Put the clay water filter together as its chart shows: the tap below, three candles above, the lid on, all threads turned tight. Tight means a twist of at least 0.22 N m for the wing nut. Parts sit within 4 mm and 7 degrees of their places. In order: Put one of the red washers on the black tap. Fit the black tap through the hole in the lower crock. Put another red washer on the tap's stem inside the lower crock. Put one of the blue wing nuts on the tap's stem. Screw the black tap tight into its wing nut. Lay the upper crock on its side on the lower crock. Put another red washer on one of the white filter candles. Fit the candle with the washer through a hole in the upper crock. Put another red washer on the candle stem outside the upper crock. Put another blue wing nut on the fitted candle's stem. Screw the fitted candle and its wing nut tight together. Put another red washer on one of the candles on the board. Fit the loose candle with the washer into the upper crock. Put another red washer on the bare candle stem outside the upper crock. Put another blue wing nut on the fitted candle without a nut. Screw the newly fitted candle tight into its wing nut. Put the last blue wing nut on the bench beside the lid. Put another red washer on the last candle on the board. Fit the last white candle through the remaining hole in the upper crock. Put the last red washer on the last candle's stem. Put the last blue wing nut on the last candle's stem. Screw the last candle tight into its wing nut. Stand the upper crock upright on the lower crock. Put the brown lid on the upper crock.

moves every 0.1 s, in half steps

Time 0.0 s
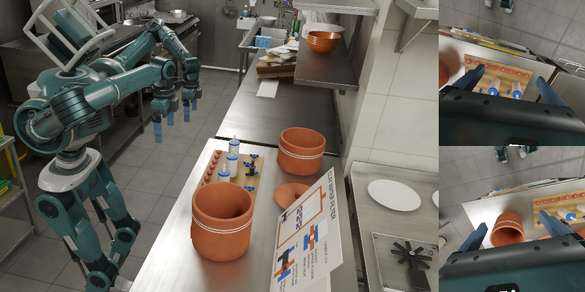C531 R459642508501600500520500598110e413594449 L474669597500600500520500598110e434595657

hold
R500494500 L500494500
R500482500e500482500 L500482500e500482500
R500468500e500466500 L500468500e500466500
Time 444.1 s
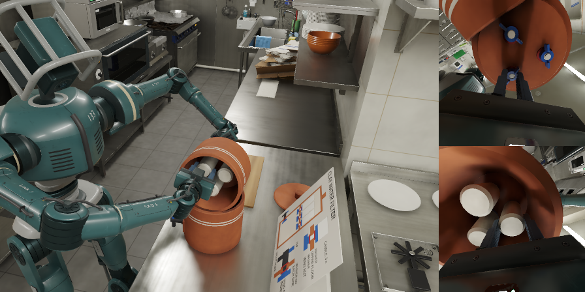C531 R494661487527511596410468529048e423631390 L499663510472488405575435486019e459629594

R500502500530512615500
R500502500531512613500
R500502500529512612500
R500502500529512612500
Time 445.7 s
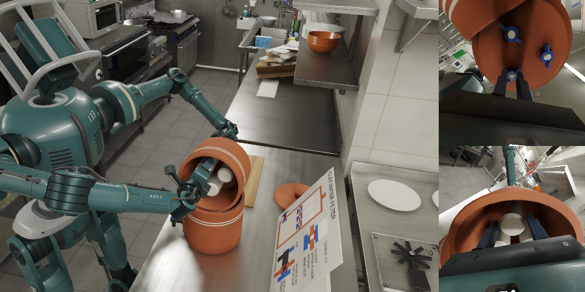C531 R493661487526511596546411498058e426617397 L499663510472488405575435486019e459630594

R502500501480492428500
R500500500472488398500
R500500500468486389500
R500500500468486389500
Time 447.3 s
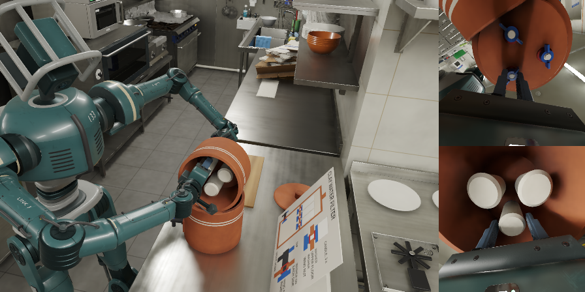C531 R493661487527511595469595497058e420645388 L499663510472488405575435486019e459629594

R500500500468486389500
R499500502468486389500
R499500502469486387500
R501500503471488388500
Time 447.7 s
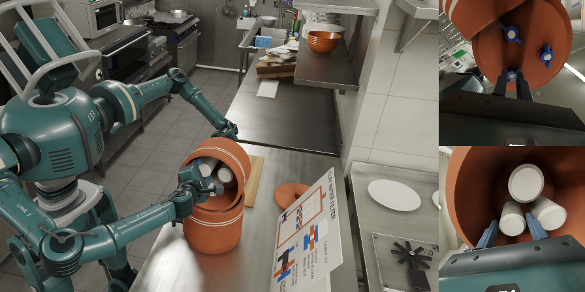C531 R493661487527512596540589478058e419653389 L499663510472488405575435486019e459629594

R500500500469488387500
R500500500469486387500
R500500500468486389500
R502502501468488389500e494530515
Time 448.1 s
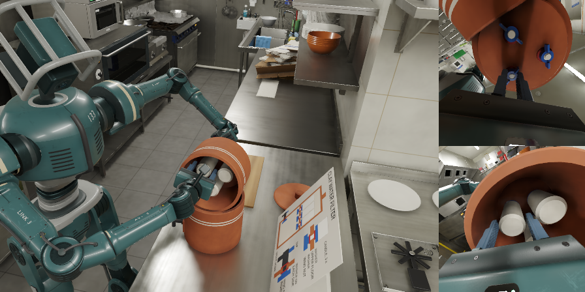C531 R493661487527511596593523471058e417661392 L499663510472488405575435486019e459629594

R499500502469486387500
R499500502469486387500
R502500501469486387500
R502500501468486389500e495520516
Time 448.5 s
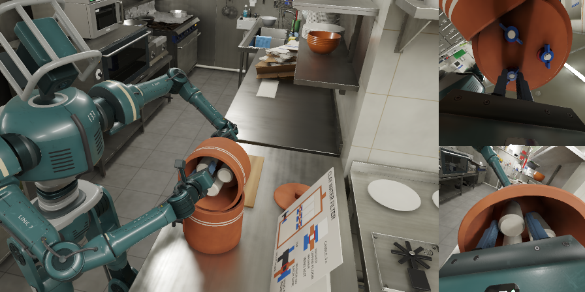C531 R493661487527511596579440485058e415668396 L499663510472488405575435486019e459629594

R500500500470488390500
R500500500469488387500
R500500500469486387500
R502498501477490417500
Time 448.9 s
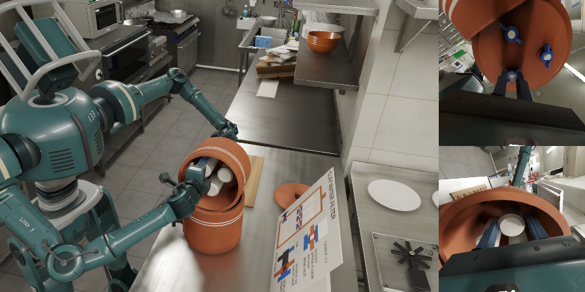C531 R493661487526511596498401512058e414672400 L499663510472488405575435486019e459629594

R502500501490496462460
R500500500496498491460
R500500500500500500460
R500500500500500500460
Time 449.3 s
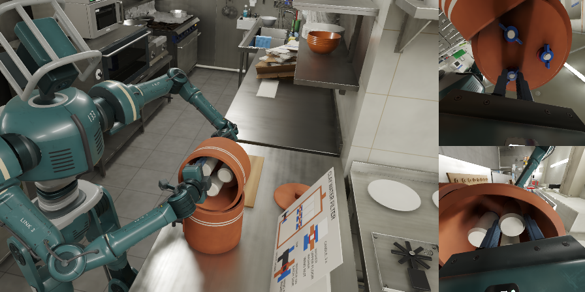C531 R494661487526512596481403517049e414673401 L499663510472488405575435486019e459630594

R500500500500500500490
R500498500508504530490
R500500500521510575490
R500500500530512603500e505478480
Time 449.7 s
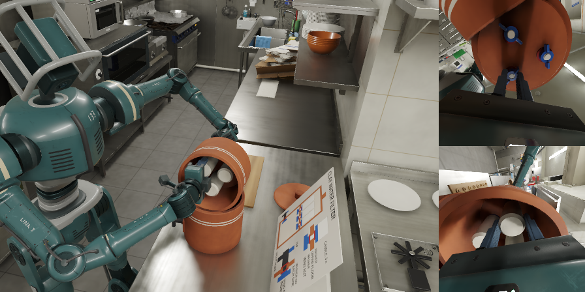C531 R493661487526512596506401510048e415672400 L499663510472488405575436486019e459630594

R500500500532512611500
R500498500531514613500
R500500500531514613500 L500500500
R500500500531514613500
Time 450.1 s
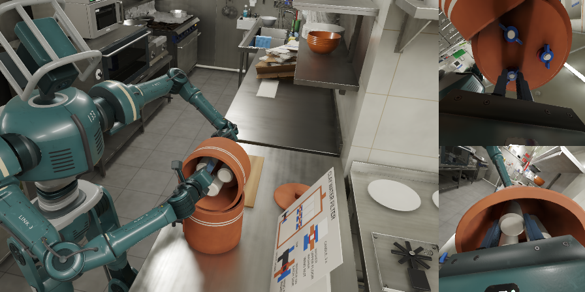C531 R493661487526511596571430488048e416667396 L499663510472488405575436486019e459630594

R500500500531512613500
R500500500531512613500
R500500500529512612500
R500500500528512614500
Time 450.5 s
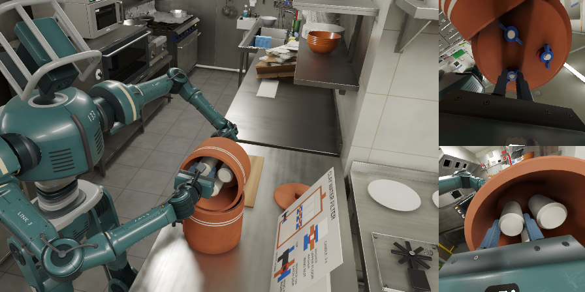C531 R494661487527510596594519472048e417662392 L499663510472488405575436486019e459629594

R500502500530512615500e508456482
R500502500529512612500
R500502500529512612500
R500502500528512614500
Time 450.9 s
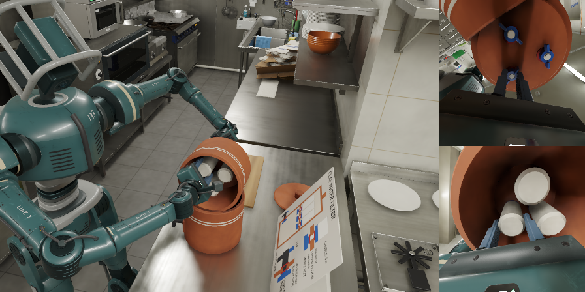C531 R494661487527510596543587478048e419653389 L499663510472488405575436486019e459629594

R500502500528512614500
R500502500529512612500
R500502500529512612500
R500502500528512614500
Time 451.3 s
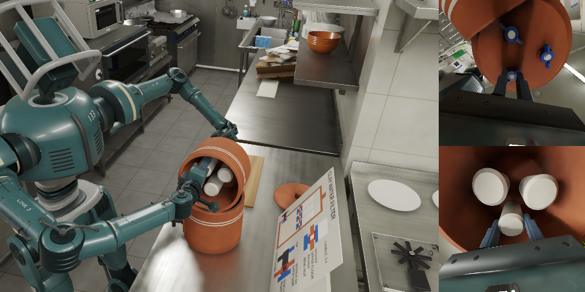C531 R494661487528510595462593501048e420646388 L499663510472488405575436486019e459629594

R500502500528512614500
R500502500530510615500
R500502500529510612500
R500502500529510612500
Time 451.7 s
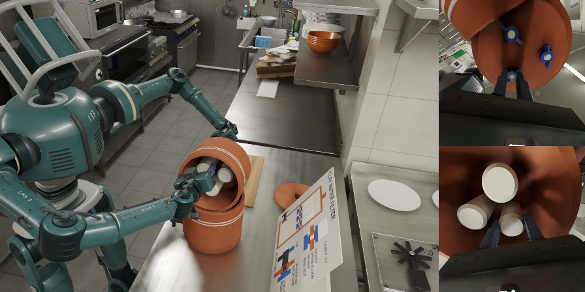C531 R494661487528511595408532523048e422638388 L499663510472488405575436486019e459629594

R498502499530512615500 L500500500
R498502499530512615500
R498504499531510613500
R501504498526508594500e510464515 Le499500502
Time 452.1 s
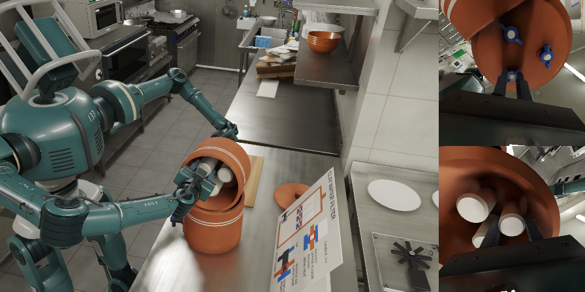C531 R494661487527512595419449529048e424630390 L499663510472488405575436486019e459629594

R499504497519506567500
R498504499512504547500
R500500500498498492500 L500500500
hold
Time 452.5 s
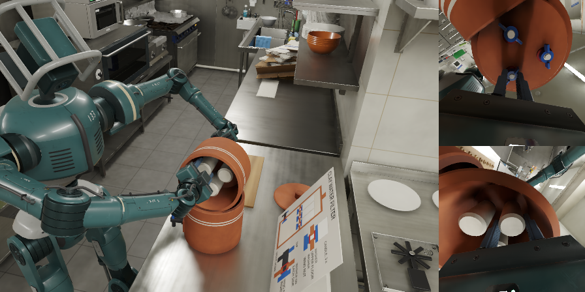C531 R494661487527512595438427527048e424626391 L499663510472488405575435486019e459630594

R503500499496498484500
hold
hold
L501500498490496466500
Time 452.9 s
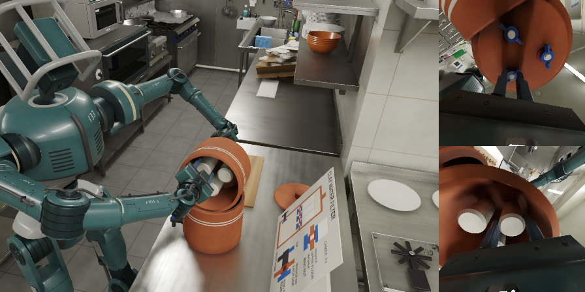C531 R494661487527512595434430528048e424627391 L499663510472488405575436486019e459630594

L501500498479492432500
L503500499477490417500
L503498499477490417500
R503500499 L503498499475490416500
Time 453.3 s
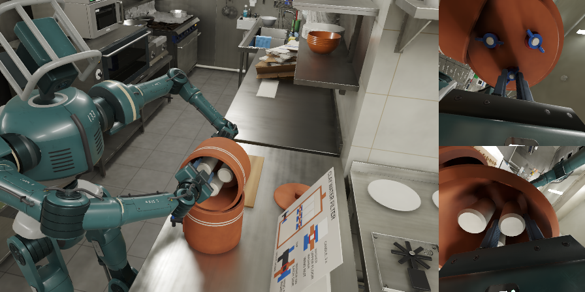C531 R493661487528512595434431528048e424627391 L499663510471488405531405503019e459630594

L503498499475490416500
L503498499475488416500
L503498499475488416500
L503496499475490416500
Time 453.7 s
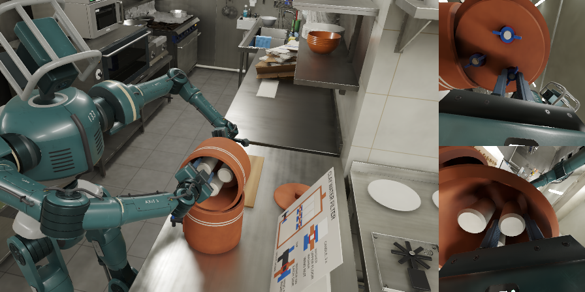C531 R493661487528512595433431528048e424627391 L499663510472488405471406520021e459630594

L500496500474492418500
L500498500479494437500
L500498500488494458500
L497498501490496469500
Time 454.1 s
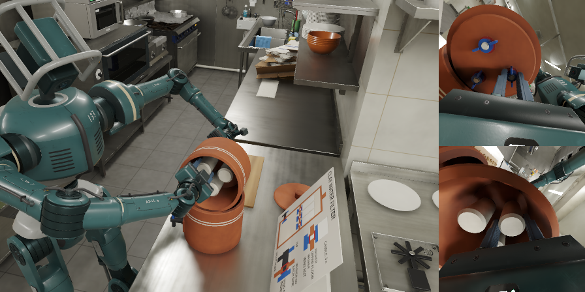C531 R493661487527512595433431528048e424626391 L500663510472488405431433529020e459630594

L497500501493498473500
L497500501492498474500
L500500500491498472500
L500500500491498472500
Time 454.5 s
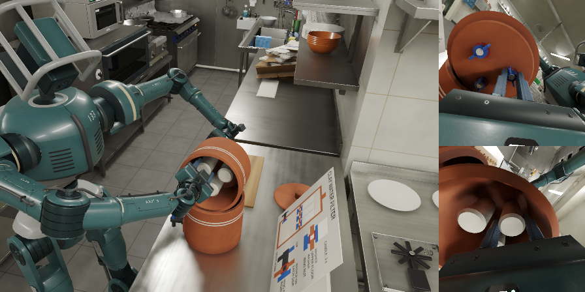C531 R493661487528512595433431528048e424626391 L499663510472488405420449530020e459630594

L500500500492498474500
L498500499495498481500
L500500500495498488500
L500500500496498491500
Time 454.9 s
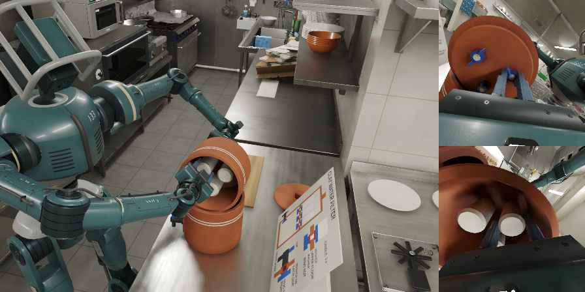C531 R493661487528512595433431528048e424626391 L499663510471488405413461531020e459630594

L500500500497498489500
L500500500497500489500
L500498500497500489500
L500498500496498484500
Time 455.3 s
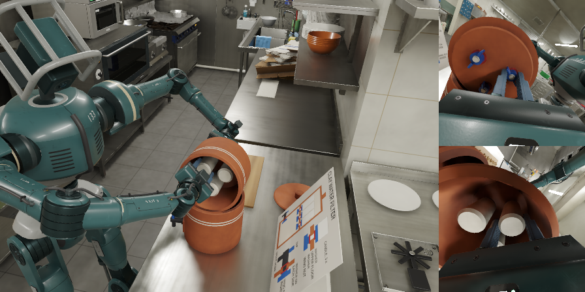C531 R493661487528512595433431528048e424627391 L499663510471488405411466531021e459630594

L500498500494498478500
R500500500500500500500 L500500500500500500500
hold
hold
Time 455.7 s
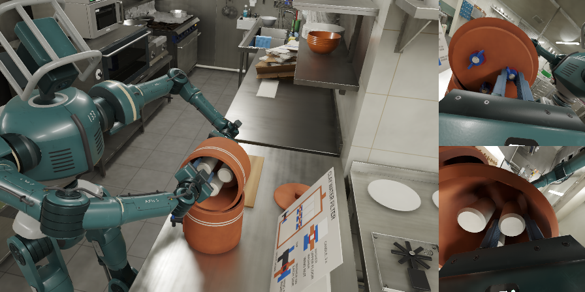C531 R493660487528513595433432529048e424626391 L499663510471488405410469531021e459630594

hold
hold
L500498500499498495500
L500498500495498488500
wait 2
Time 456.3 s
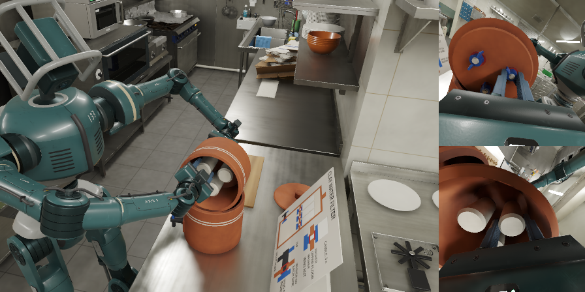C531 R493660487528513595433432529048e424626390 L499663510471488405409471531021e459630594

hold
L500500500500500500500
hold
hold
hold
L500500500500500500500
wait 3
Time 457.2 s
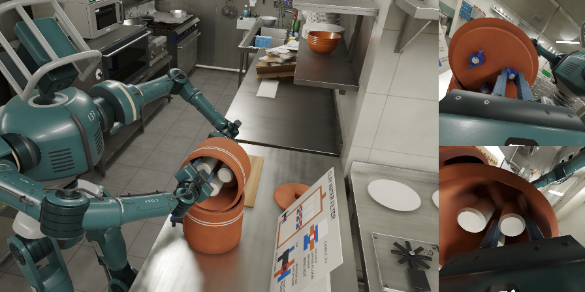C531 R493660487528513595432432529048e424626391 L499663510471488405410470531021e459630594

R500500500502500501511 L500500500500500500513
hold
R500500500
hold
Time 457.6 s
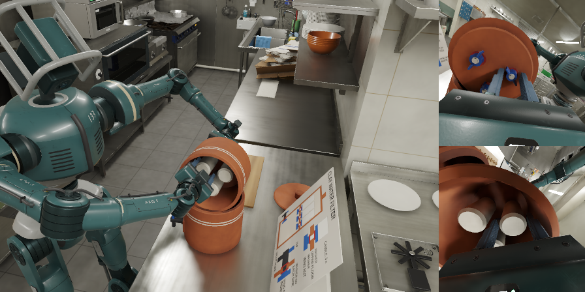C531 R494661487528512595433432529059e424627390 L499663510471488405410470531034e459630594

hold
hold
R494496478 L507502523497498489500
R488494453 L512506547497498485500
R487496427 L503520550497498489500
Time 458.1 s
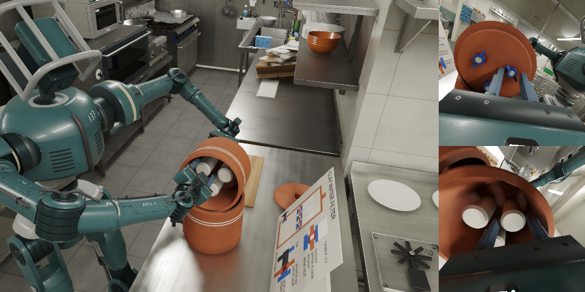C531 R493660484528512595433432528059e422626387 L500664513471488405408475531034e459629594

R487496416502500501467 L487538541499498495500
R492482407507504500500 L463566532499500497500
R496464403514508496500 L442588524
R499442395520516493500 L435596520
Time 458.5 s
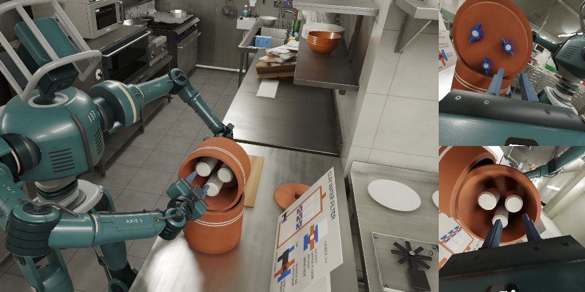C531 R491656463531507595433431527038e413625376 L494677522472489405407479530034e459631594

R496428391527520493500 L439590518
R490424386528522491500 L451572516
R479428386526520492500e417500447 L466550510
R454440392522510499500 L484526504
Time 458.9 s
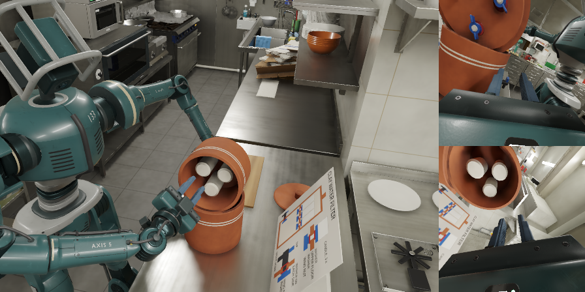C531 R489642442544490589433430525026e396626364 L484692525472488405407479530034e460636593

R431452400518498508500 L493508500
R414464406513492514500
R404476411507490520500
R396486416500490523500
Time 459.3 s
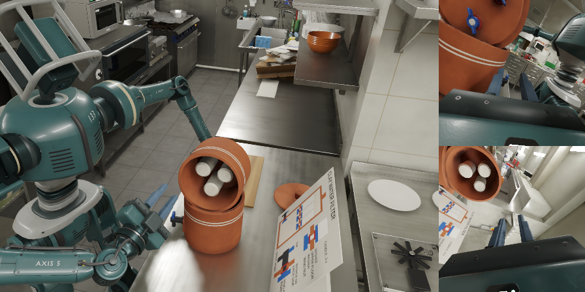C531 R474633420545482588438423516026e375621356 L482694525472488405407478530034e460636593

R395496422494492526500
R396506428488496532500
R402514438487500534500
R423516453487502530500
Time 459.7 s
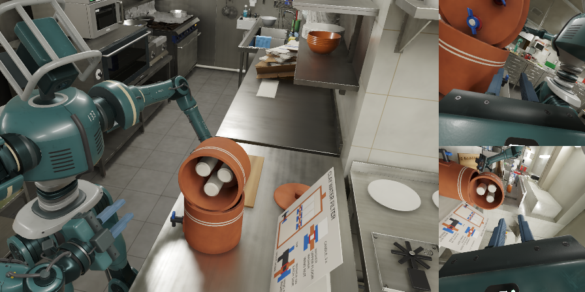C531 R449633402545498589458412519026e351617354 L482694525472488405407479530034e460636593

R446516469489502523500
R472510484492500514500
R491504495
hold
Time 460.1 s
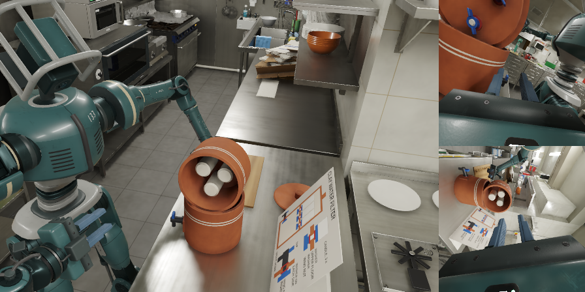C531 R441635398545508589467409525026e343618356 L482694525472489405407479530034e460636593

hold
B499500501
B492504509
B478510524
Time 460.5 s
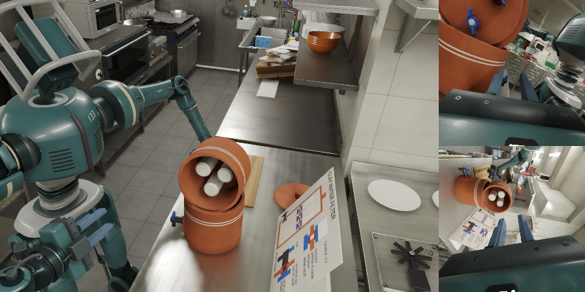C531 R442635399544508589467409524026e343617356 L482694527472489405407478529034e458636595

B464516540
B454520550
B453521552
B457518547
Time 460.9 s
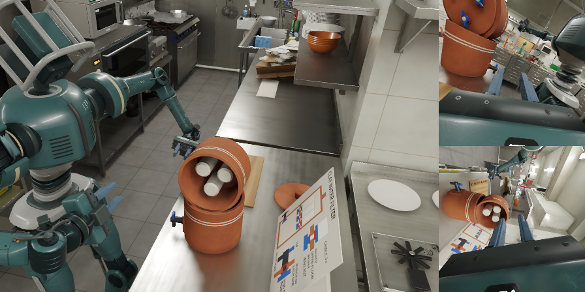C531 R441634425532508594464409520026e350617368 L463694557486488402404479517034e432636620

B469513535
B485507518
B503504509
B519508514
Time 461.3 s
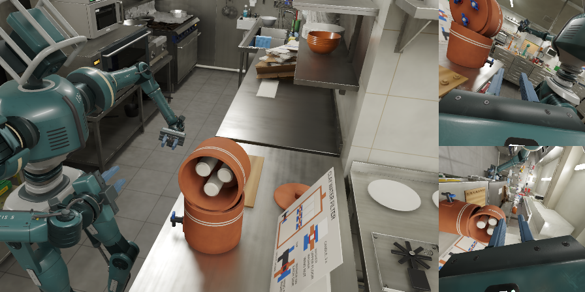C531 R440634437525508596463409517026e354617375 L453694571493488401403479509034e417636632

B533516527
B541522536
L504504505 B543524539
B537521535
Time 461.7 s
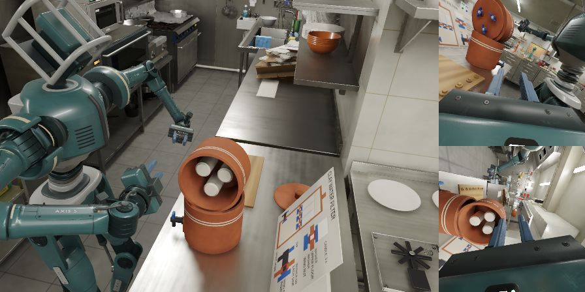C531 R466635448516508598462409514026e384617378 L465694582502489401402478500034e423636640

B526514524
B511506510
hold
hold
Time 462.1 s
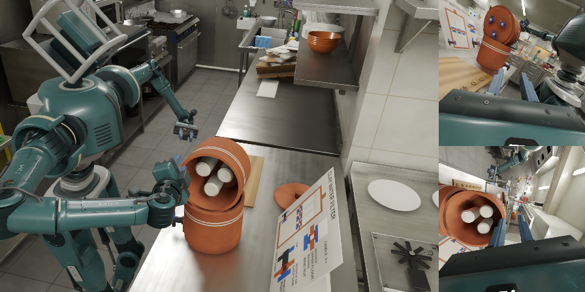C531 R476635454511508599461409512026e398617380 L470694588506489401402478496034e425637644

hold
hold
hold
hold
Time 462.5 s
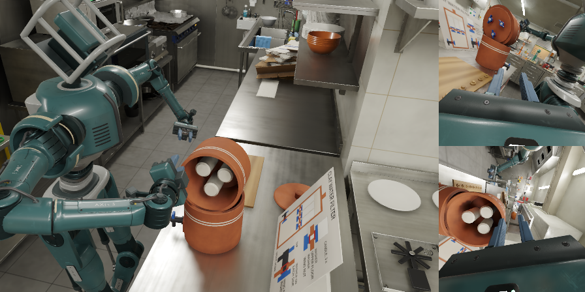C531 R475635454512508599461409512026e397617380 L469694588506488401402478496034e425637644

R498480508495494481500
R497458517491488460500
R497440526488482437500
R495428532486476420500
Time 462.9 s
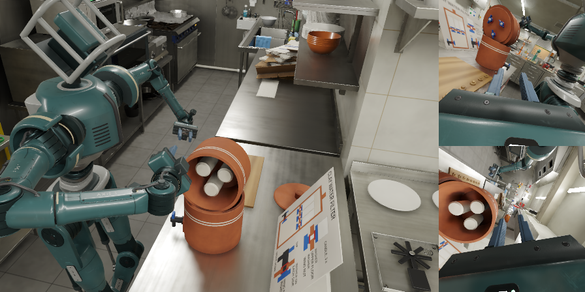C531 R475627457506511599437424512026e399615381 L469694588506489401402478496034e425637644

R496428535486474409500
R496432535489470403500e533472515
R496440535492468403500e535474516
R496444535496468400500e535478516
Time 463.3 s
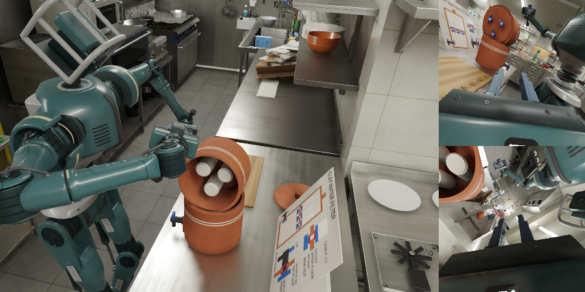C531 R474612465495519598401483498026e407610384 L469694588506489401402478496034e425637644

R497452533500468401500e533484515
R497456529502468402500
R500460528506468402500
R500464528507466400500
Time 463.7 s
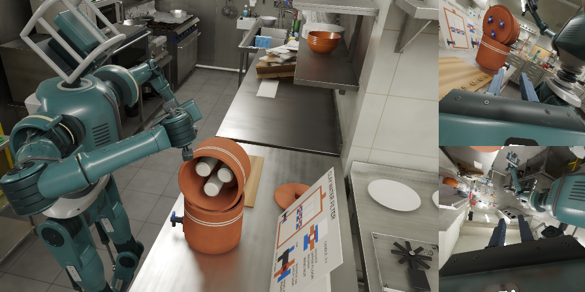C531 R473602471488525596419554476026e414607387 L469694588506489401402479496034e425636644

R501470526510466399500
R502476524512468400500e529500514
R505482519514470401500e525504512
R506484517516470401500e524510510
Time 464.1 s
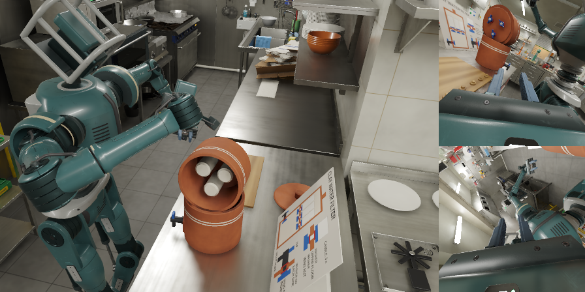C531 R474597476484528595484594470026e421608390 L469694588506489401402478496034e425637644

R509492517517472399500e525518508
R511498513517474399500e520522505
R513506510517476399500e517526503
R515510506517476399500e513530501
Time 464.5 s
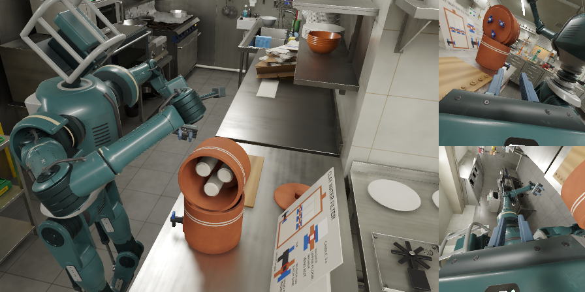C531 R476596479486527595557581485026e425612392 L469694588506489401402479496034e425636644

R515518502516478398500e508536498
R517524498517482396500e503540495
R520534493517486396500
R523540488514488397500
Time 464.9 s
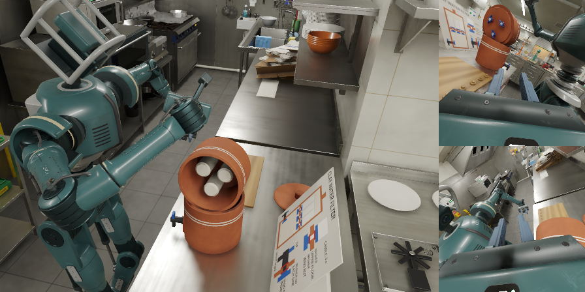C531 R480601479493525597598519503026e426621391 L469694588506489401402478496034e425637644

R524550482511490398500
R527560478509494397500
R529572471505498396500e468560484
R528582463500502398500e459558483
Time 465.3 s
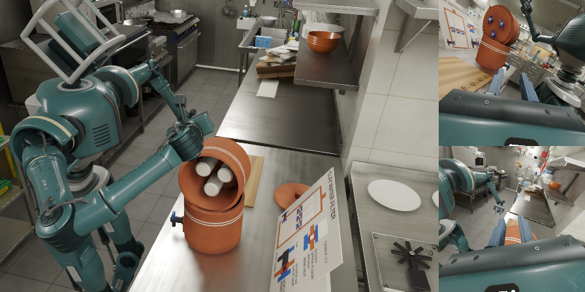C531 R485614474505519598584446506026e422634388 L469694588506489401402479496034e425637644

R528594456497506399500e449564484
R527604453494508404500e447564488
R525604454490508418500
R520598458488510433500
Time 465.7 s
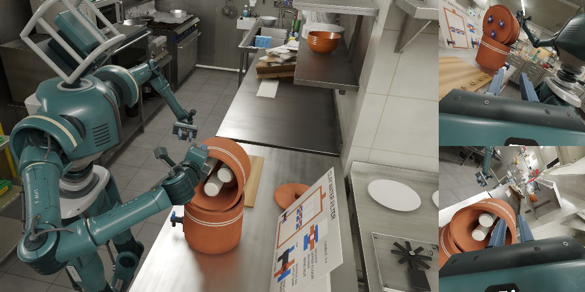C531 R491633466521514597536407506026e411647385 L469694588506489401402478496034e425637644

R514578469490508450500
R509556477492506465500
R505528487497504482500
hold
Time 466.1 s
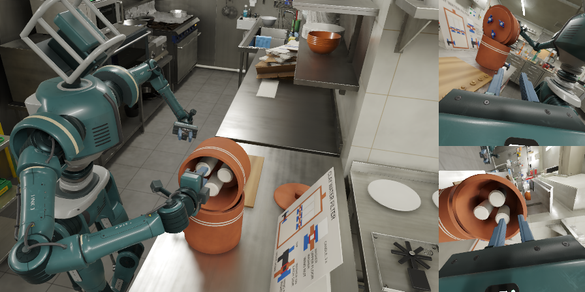C531 R493648459530511595504401511026e406654385 L469694588506489401402478496034e425637644

hold
hold
hold
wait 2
R504488516498498499500
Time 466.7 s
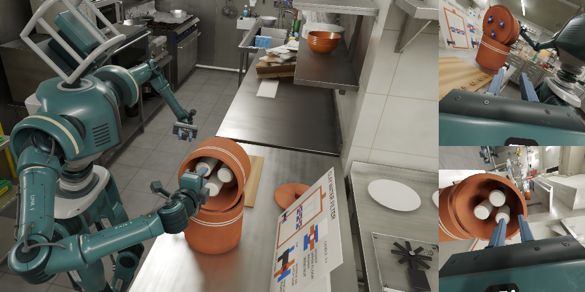C531 R493648459530512595504401511026e406654385 L469694588506489401402479496034e425637644

R510476531
R513470540
R512472542499498502500
R511478544
